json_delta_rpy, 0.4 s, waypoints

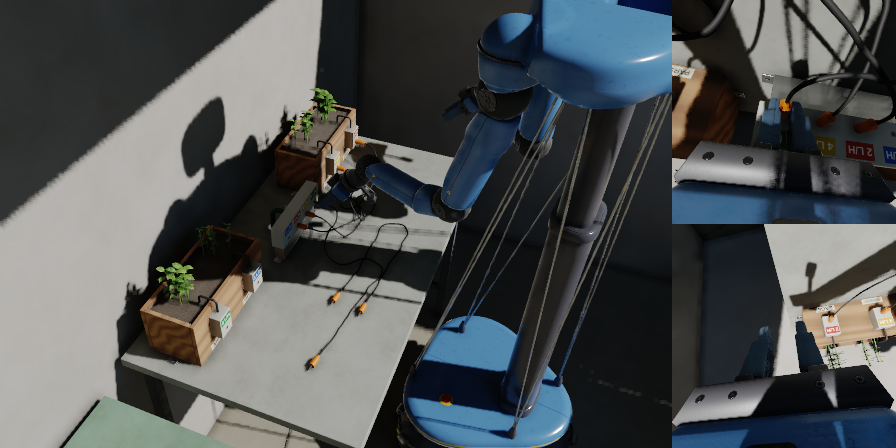R 413 -439 178, 70 9 -71, -13 99 0, 30. L 592 93 85, 62 8 -78, -14 99 -1, 14. Base. Camera -209 1413 1350, 37 -65 -66, -86 -50 1

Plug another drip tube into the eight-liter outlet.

{"right": {"position": {"x": -0.5, "y": 0.2, "z": 0.4}, "rotation": {"roll": 0.0, "pitch": -0.1, "yaw": -0.1}}, "left": {"position": {"x": 14.3, "y": 2.6, "z": 0.7}, "rotation": {"roll": 0.1, "pitch": -0.4, "yaw": 0.0}, "grip": 0.00}, "base": {"forward": -0.5, "left": 0.0, "turn_left": 0.0}}
